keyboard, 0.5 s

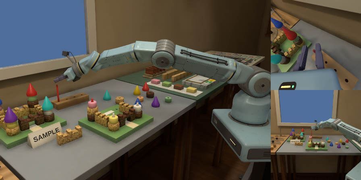R -359 298 1012, -90 42 -11, -11 3 99, 22. Camera 439, 0 33 95, 100 -1 0

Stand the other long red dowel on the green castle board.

> a2 f3 w1 e2
